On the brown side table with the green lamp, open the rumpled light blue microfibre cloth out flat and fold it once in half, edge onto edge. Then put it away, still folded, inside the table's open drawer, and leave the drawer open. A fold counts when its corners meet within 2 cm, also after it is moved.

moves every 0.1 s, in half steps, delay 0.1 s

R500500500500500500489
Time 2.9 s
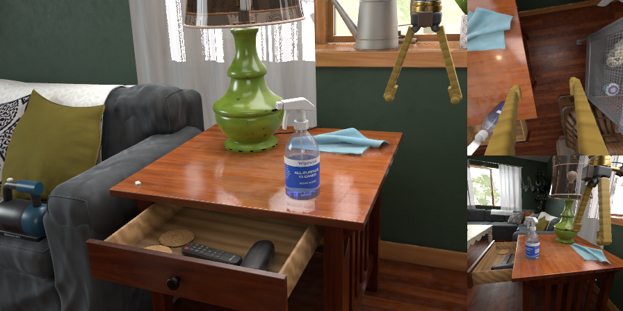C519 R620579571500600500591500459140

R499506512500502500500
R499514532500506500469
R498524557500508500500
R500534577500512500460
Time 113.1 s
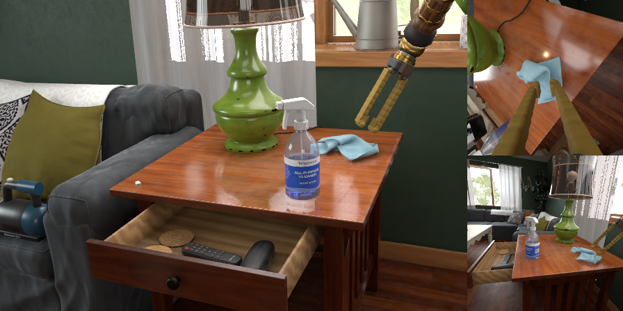C519 R600614642455589497587544522030

R478486471510472477500
R479492468509470479500
R481498467508468480500
R480502465506468481500
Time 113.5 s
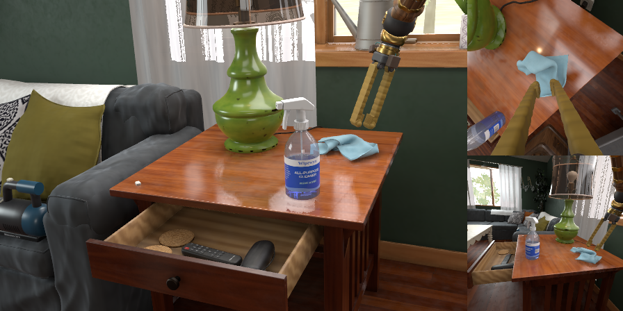C519 R596611636471596498586527544030

R479508464504468482500
R479508464507466483500
R478512462507466483500
R478510462505468484503
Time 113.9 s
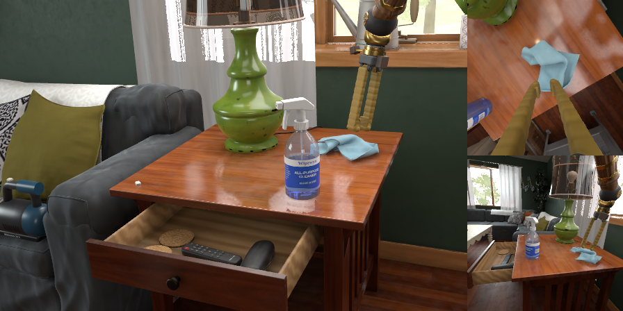C519 R591613628484599497575514565030

R478510462504468482500
R482508466505468484500
R484506470506474486500
R489504479503482489500
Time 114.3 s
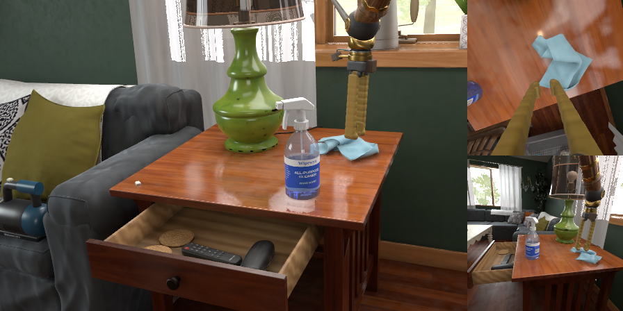C519 R587615620497600499558503581032

R493502490
hold
hold
hold
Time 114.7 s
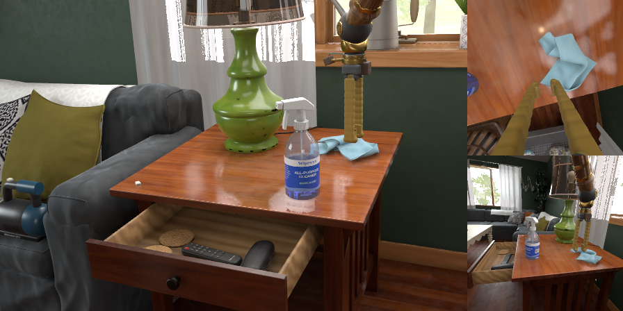C519 R586616618501600500554500584033

hold
hold
R503518496502494499504
R503540494504488498509
R504554491504486498500
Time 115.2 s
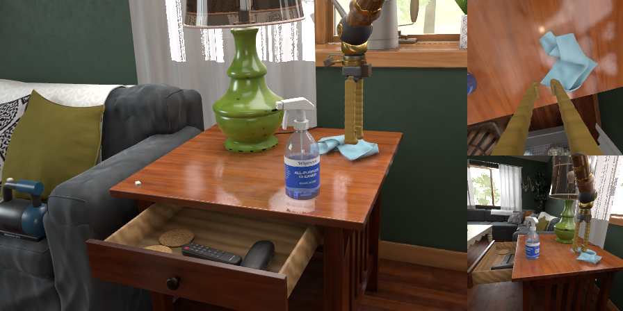C519 R586620618501600501550499587033

R503556492504486498500
R502550495
R501538497
R500526500
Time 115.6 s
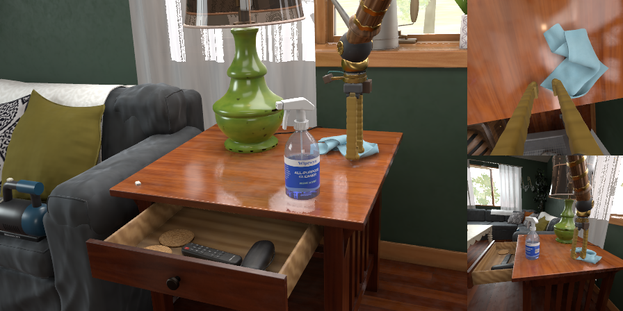C519 R587630617502600502545497589042

R500520500
hold
R500504500
hold
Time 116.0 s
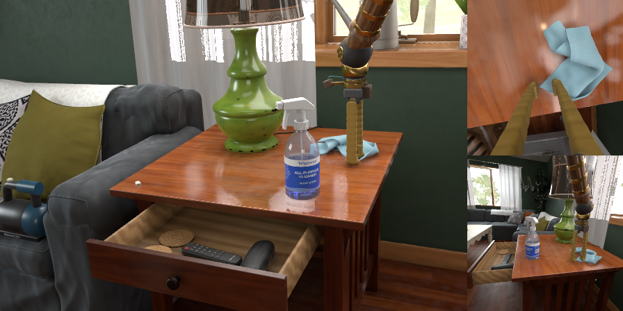C519 R587633617502600503545497589041

hold
R500504500500500500460
hold
hold
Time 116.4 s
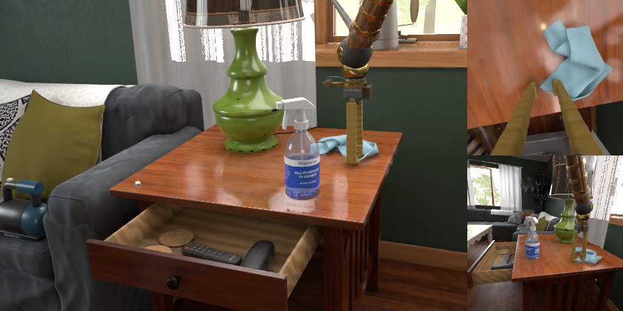C519 R587633617502600503545496589041

hold
hold
hold
R501504497
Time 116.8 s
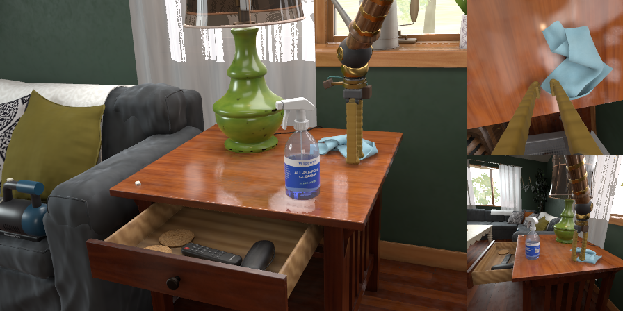C519 R587633617502600504545496589021

hold
hold
hold
hold
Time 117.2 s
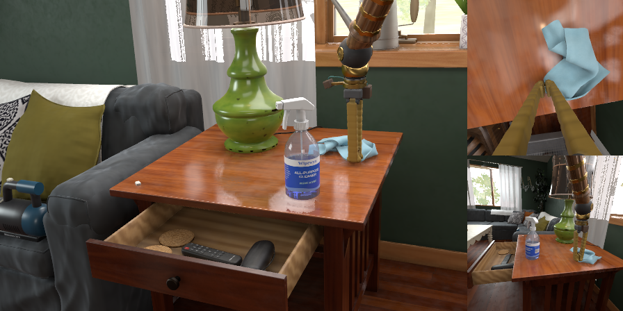C519 R587633617502600503545496589001

hold
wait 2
R500492500496508502513
R498482501493516504516
R500480504495526503500
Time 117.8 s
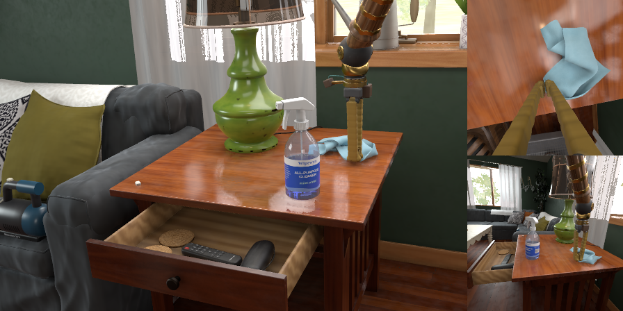C519 R587631617501600501550499587001

R501486506496532502519
R501488506498534501500
R501488506500534500513
R502488508500534500500
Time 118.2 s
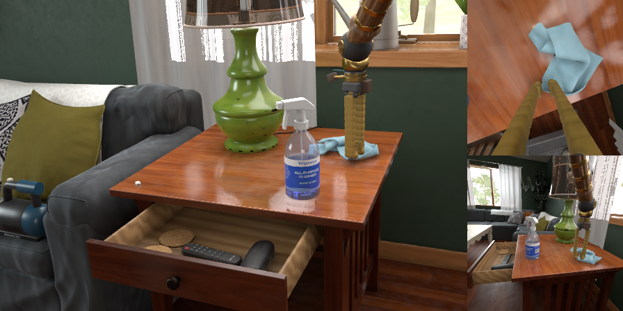C519 R587628618500600500570500572024

R502488508500536500500
R501490506500536500500
R499488507502534499506
R500488509500534500500
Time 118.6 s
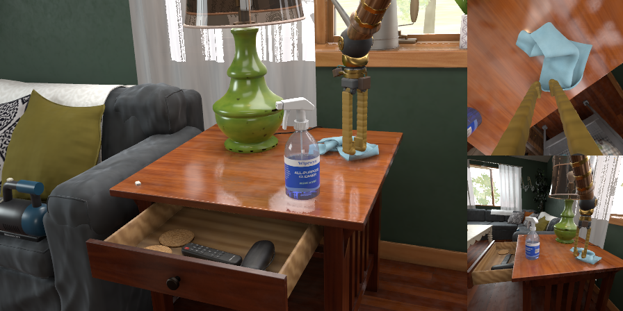C519 R587626620501600500586500551028

R500488509500534500504
R502490508500536500500
R501490506500534500500
R501490506500530500500
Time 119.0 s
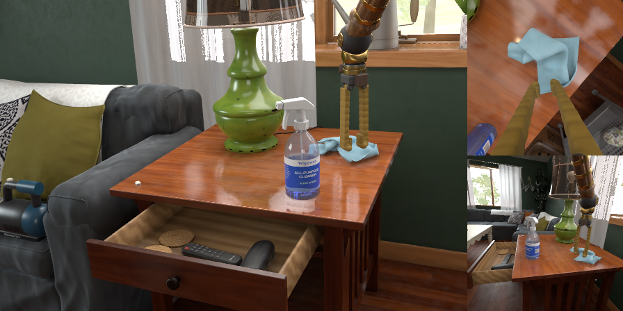C519 R587624622501600499596500527032

R500492504500524500500
hold
R501498502503504501503
hold
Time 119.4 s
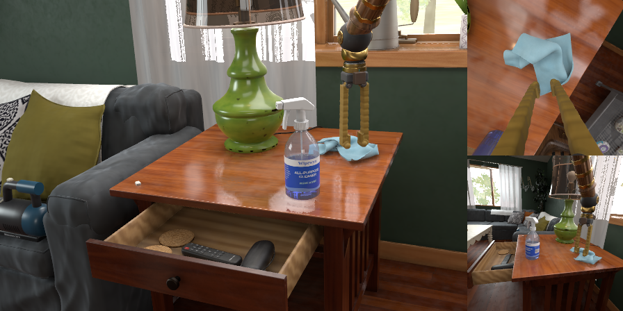C519 R587623622500600500599500516032

R500498500500500500500
hold
hold
hold
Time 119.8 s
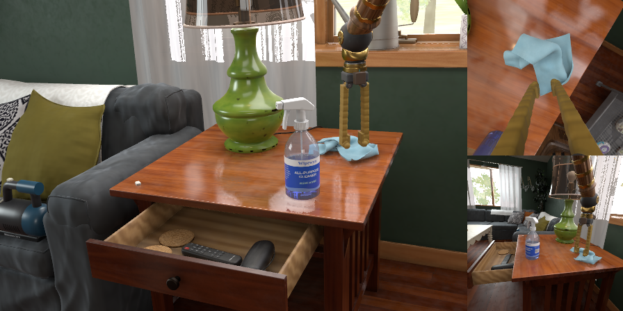C519 R587623622500600500599500516035

hold
R493518495499492498500
R485534490501484497500
R488542490501486497500
R493534495
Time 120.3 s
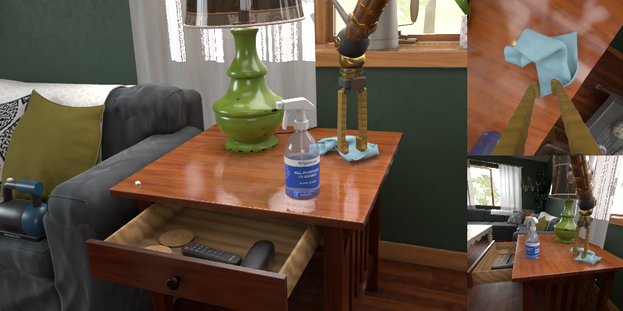C519 R585628621502600500597498524035

R496530497500498500500
R499520498
hold
hold
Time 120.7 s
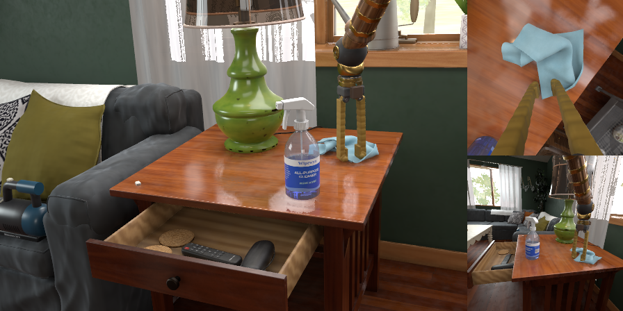C519 R585633621502600500597498525035

R500506500500500500465
hold
hold
hold
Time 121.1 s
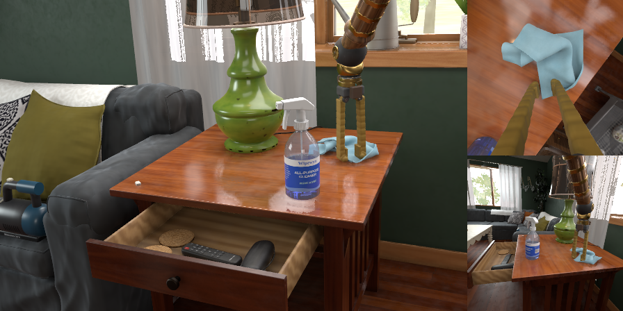C519 R585633621503600500597497525035

hold
R499504498
hold
hold
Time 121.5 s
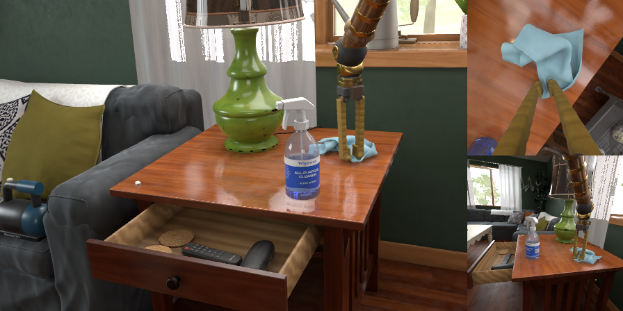C519 R585633621503600501597497525008

hold
hold
hold
hold
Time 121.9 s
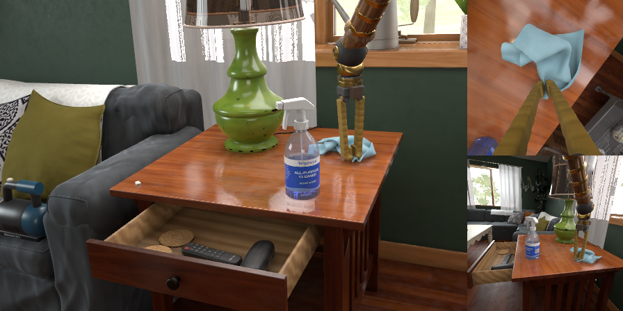C519 R585633621502600501597497525004

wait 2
R498484501
R498460505499500503500
R498428510
R498406513499500503500
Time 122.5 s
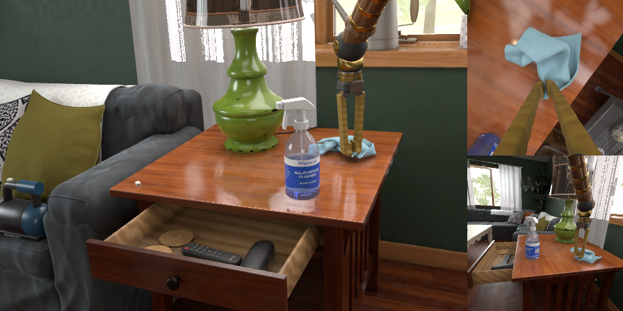C519 R585625622501600500597499525004

R491394514
R487394509498498501500
R478394505498496501500
R474398502498496501500
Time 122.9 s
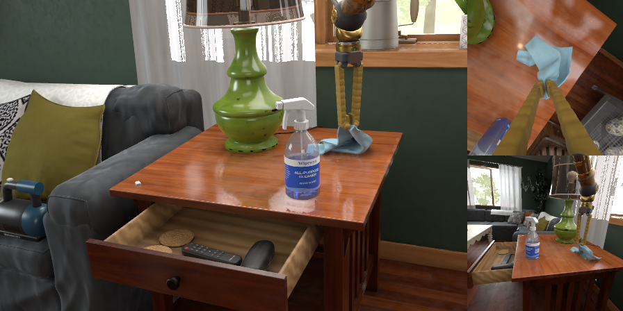C519 R582602624500600500596500526004

R471398501500496500500
R470398498500496500500
R463400494500496500500
R456406489498496501500
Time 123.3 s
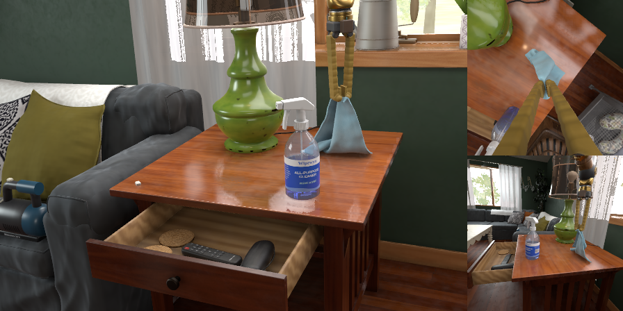C519 R575580624501600500596499529004

R447412480497494504500
R440418472498492505500
R433426467497492506500
R429430463497492506500
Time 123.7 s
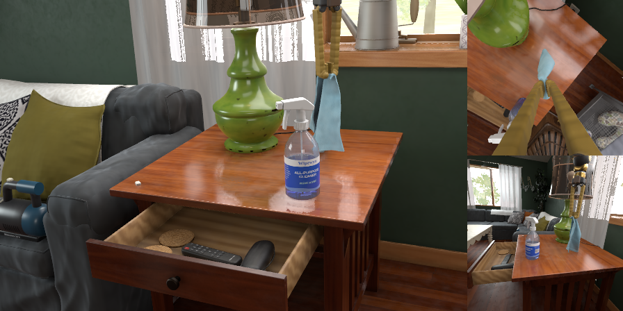C519 R562562618498600499594502534004

R427438459497492506500
R430440462497492506500
R446454470498492505500
R464470478497496504500
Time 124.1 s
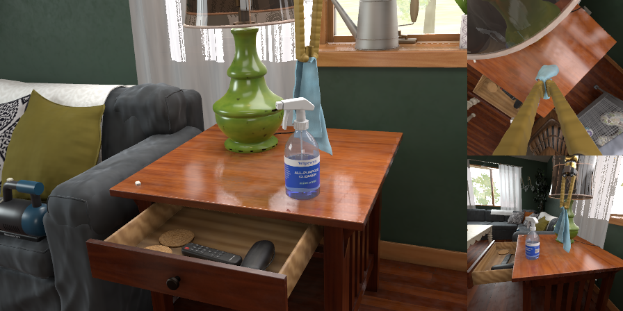C519 R548550611495600498592505539004

R480484488
hold
hold
hold
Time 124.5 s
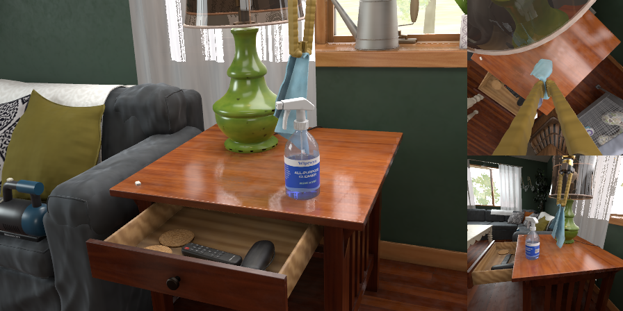C519 R545548609494600497592507539004

R500498500500498500500
hold
hold
hold
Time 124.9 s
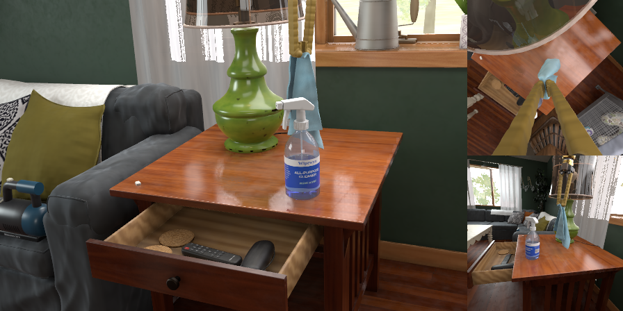C519 R545548609494600497591507540004

hold
hold
hold
hold
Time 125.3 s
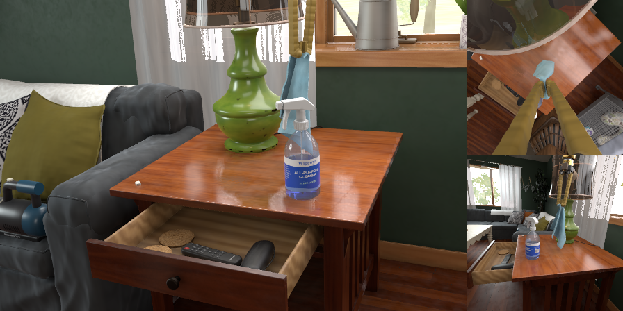C519 R545548609494600497591507540004

hold
hold
hold
hold
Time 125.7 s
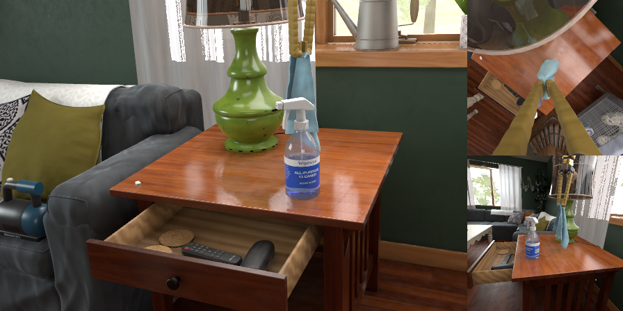C519 R545548609494600497591507540004

hold
hold
hold
hold
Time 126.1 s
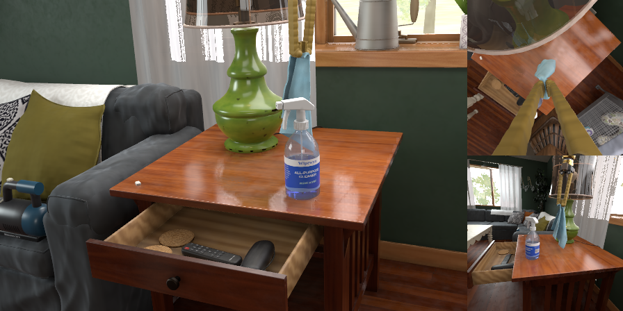C519 R545548609494600497591507540004

hold
hold
hold
hold
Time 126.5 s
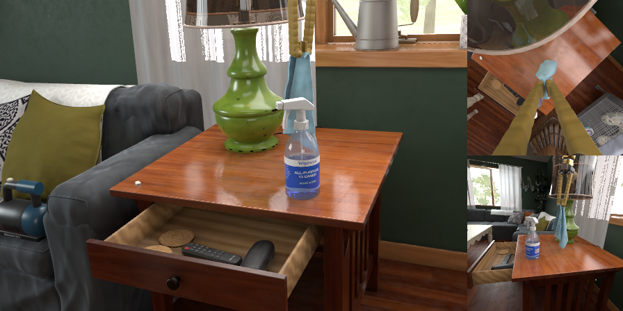C519 R545548609494600497591507540004

hold
hold
hold
hold
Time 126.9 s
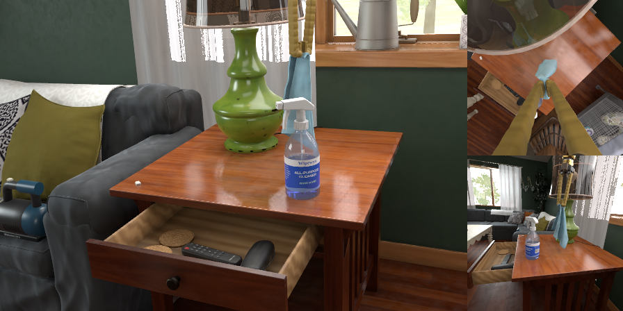C519 R545548609494600497591507540004

hold
hold
hold
hold
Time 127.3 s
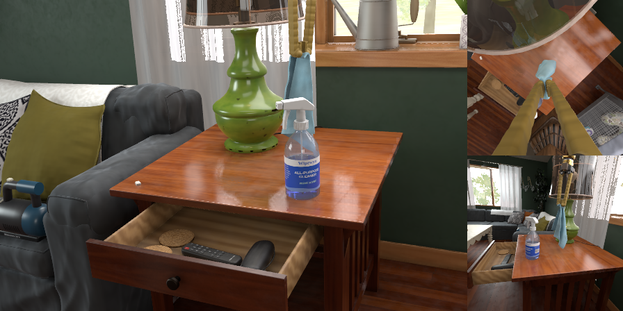C519 R545548609494600497591507540004

hold
hold
hold
hold
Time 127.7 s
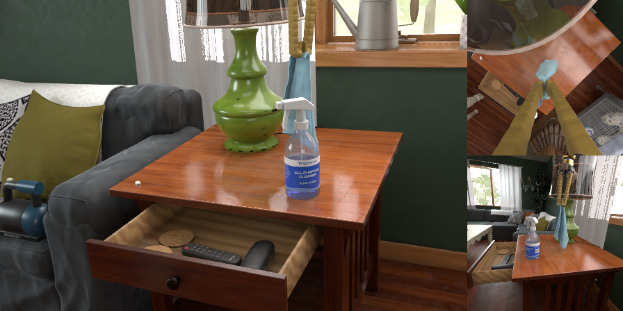C519 R545548609494600497591507540004

hold
hold
hold
hold
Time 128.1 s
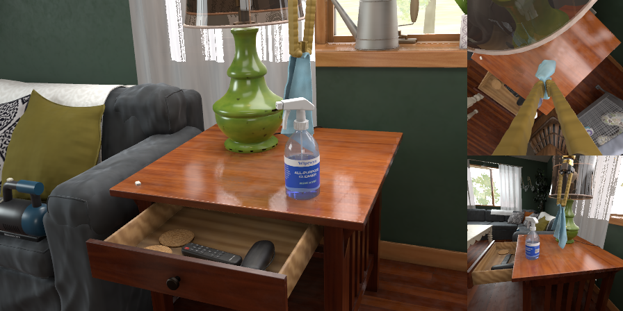C519 R545548609494600497591507540004

hold
hold
hold
hold
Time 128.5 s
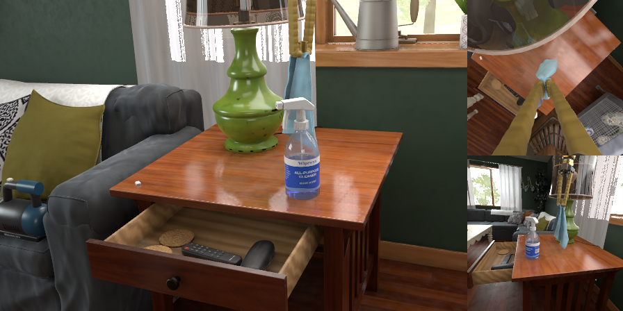C519 R545548609494600497591507540004

hold
hold
hold
hold
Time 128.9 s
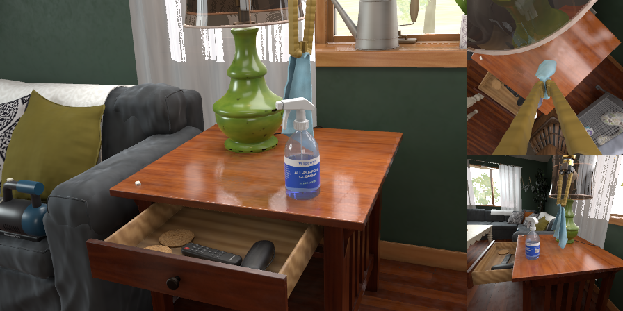C519 R545548609494600497591507540004

hold
hold
hold
hold
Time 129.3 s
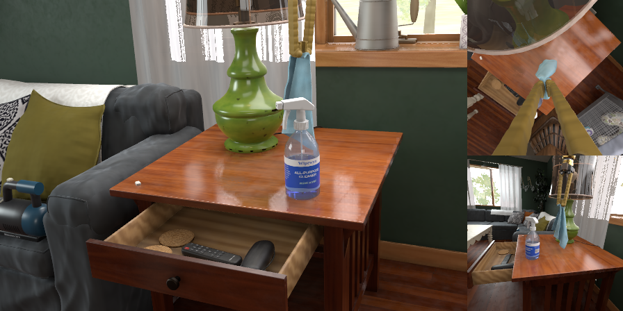C519 R545548609494600497591507540004

hold
hold
hold
hold
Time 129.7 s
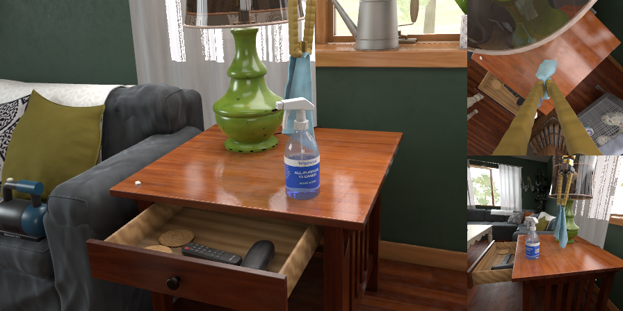C519 R545548609494600497591507540004

hold
hold
R518500513500506500500
R541498526502512499500
R564498541502518499500
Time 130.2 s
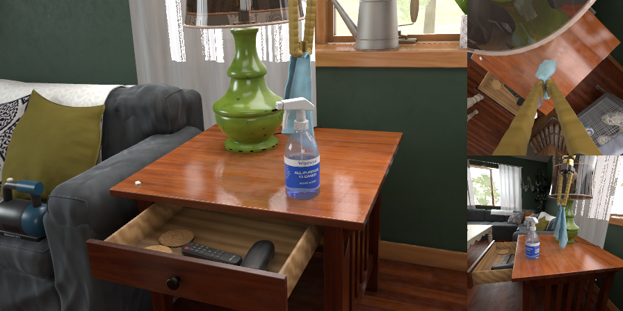C519 R548548611495600497593506537004

R580496553503524496500
R590500559502526495500
R591498561502528495500
R592498563502528495500
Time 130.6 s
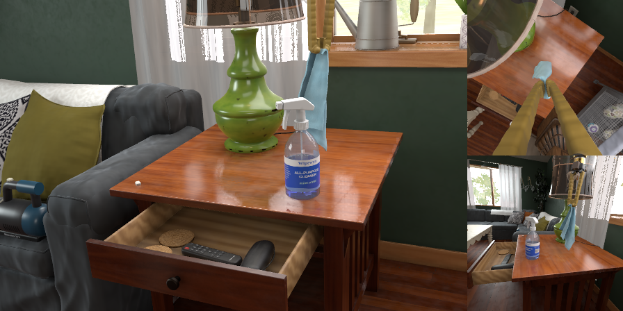C519 R565548622496600498598504521003

R592498563502528495500
R587502563502528495500
R586500565502528495500
R583502567502528495500
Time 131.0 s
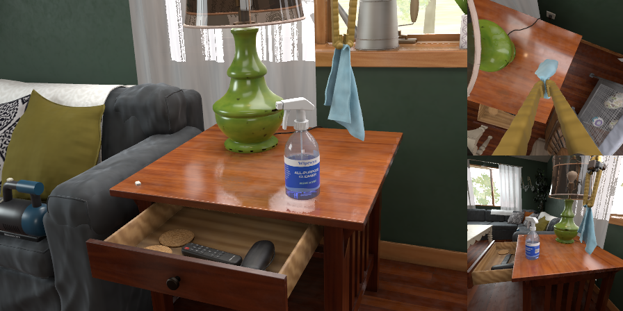C519 R584548636499600499600501500003

R578504567501530497500
R575506569502530499500
R574506572502528499500
R574506572502528499500
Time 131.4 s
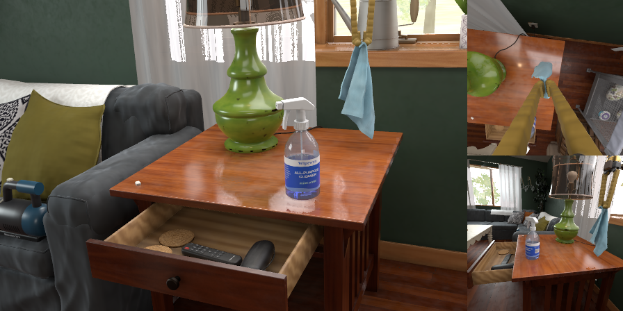C519 R604549653500600499597500476003

R568512566502528499500
R552530543502524499500
R528550515502516499500
R506560486502508499500
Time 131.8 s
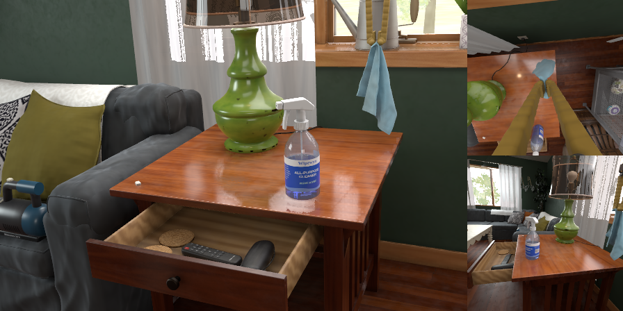C519 R614553662499600499592500461003

R493564465
R485562454504498498500
R479562448504496498500
R477560442505494497500
